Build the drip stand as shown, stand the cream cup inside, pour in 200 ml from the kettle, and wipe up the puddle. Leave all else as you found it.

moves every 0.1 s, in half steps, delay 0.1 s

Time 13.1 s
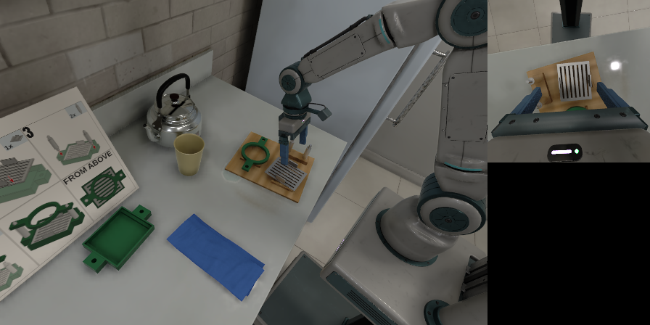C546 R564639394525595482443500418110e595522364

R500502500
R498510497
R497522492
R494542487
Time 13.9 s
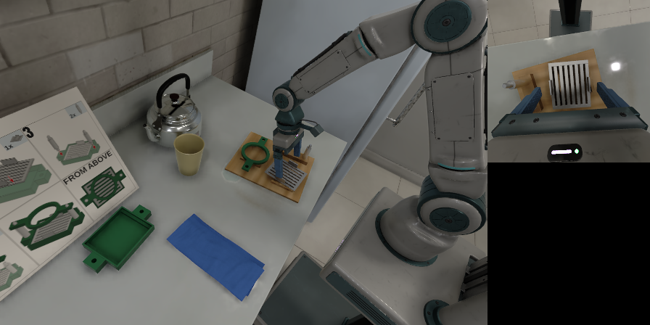C546 R562652391526595482443500418110e589526367

R507526495
R505514497
hold
hold
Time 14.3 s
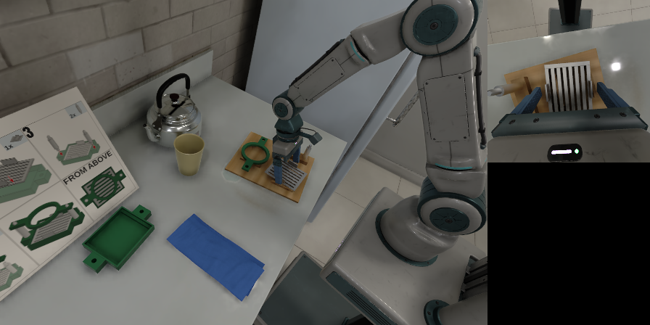C546 R563656390526595482443500418110e586529369

R500498500500500500460
R500500500500500500460
R500500500500500500460
R500500500500500500490
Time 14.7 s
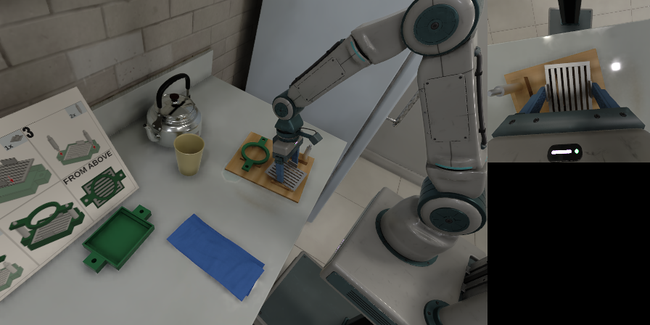C546 R563656390526595482443499418089e586528369

R500500500500500500490
R500500500500500500490
hold
hold
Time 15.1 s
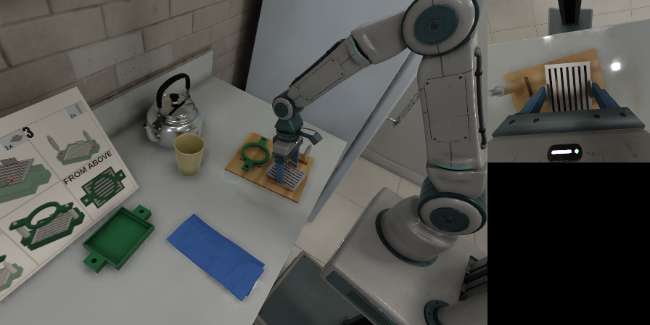C546 R563656390526595482443499418089e586528369

hold
hold
R500488500
R497474500
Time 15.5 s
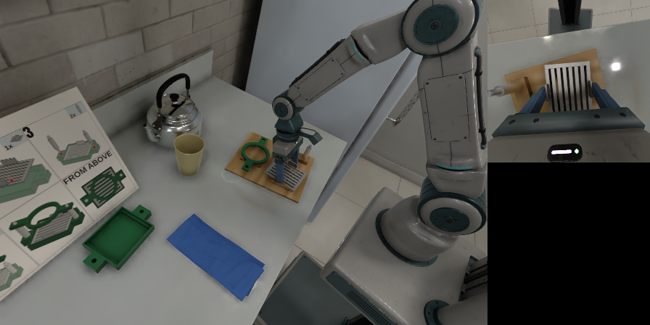C546 R563656390526595482443500418089e586528369

R489460495500504500500
R476452487500510500500
R454462473500518500500
R431480461500526500500
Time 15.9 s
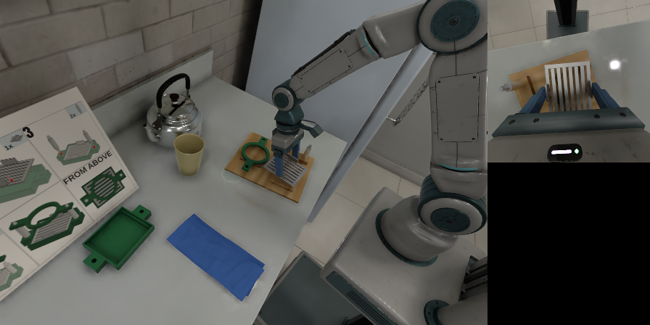C546 R560648388525595481439500421089e590525366

R412494452500532500500
R404498447500536500500
R402500444498540501500
R402500444500540503500
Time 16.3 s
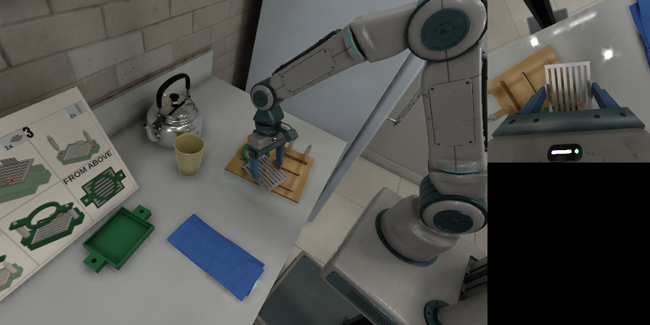C546 R541646378520595476422501437089e584528362

R400500445501538502500
R400500445500538500500
R400502445498538501500
R400502445500538503500
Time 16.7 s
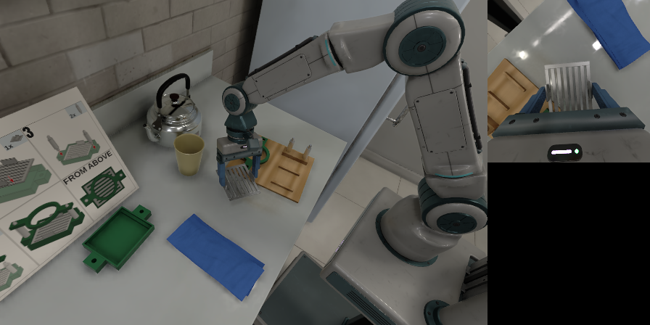C546 R520646366513595471407501462089e575533358

R402502444500538503500
R402504444501538502500
R402506447500540500500
R400506448498540501500
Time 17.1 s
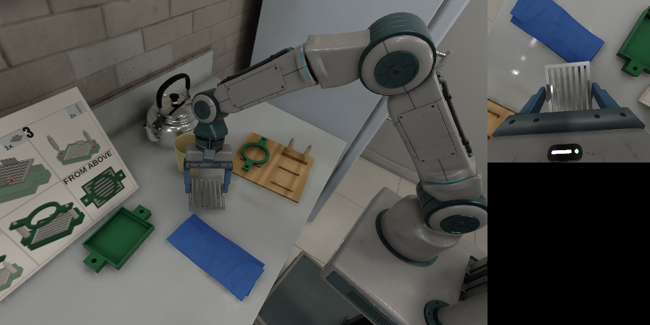C546 R499647355504595469401501489089e566540353

R402508447500538503500
R402510447501538502500
R402510447501538502500
R402510447500538503500
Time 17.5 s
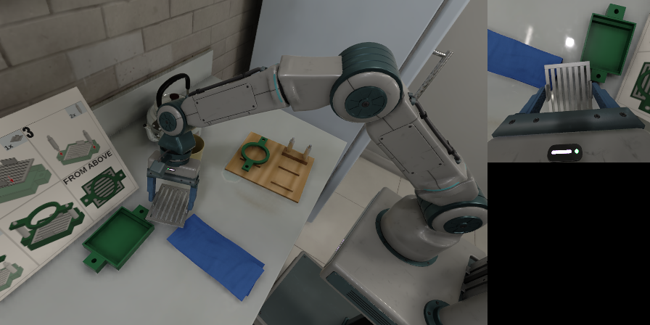C546 R478649344495595469402501518089e557550346

R409510454500534503500
R422510459500530503500
R443506471501522502500
R466502483501514502500
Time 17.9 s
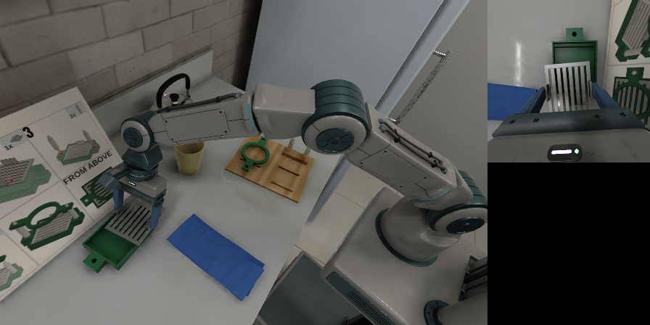C546 R460651334488595471409501541089e549563339

R484500494
hold
hold
hold
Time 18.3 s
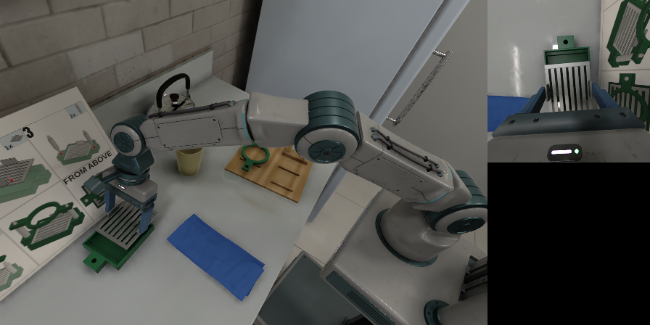C546 R457652333486595472411500545089e547567337

hold
hold
R495500489
R488502476498502501500
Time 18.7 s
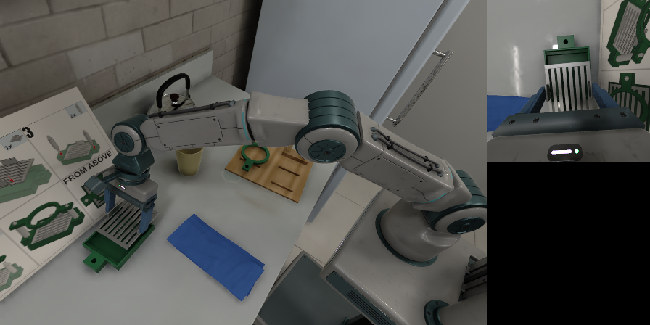C546 R456651333486595472411500545089e547567337

R484506467
R484508467
R491514480
R497520492
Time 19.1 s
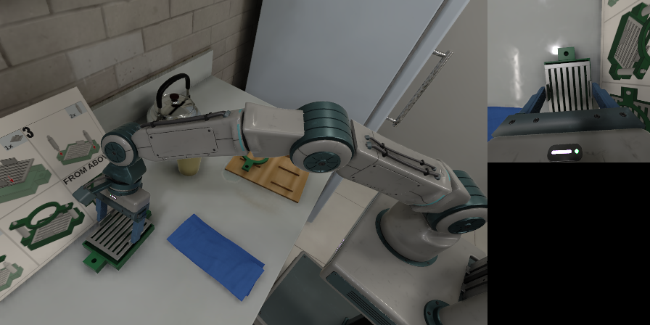C546 R453653326486595472411500546089e545571335

R500522500
R500518500
R500510500
hold
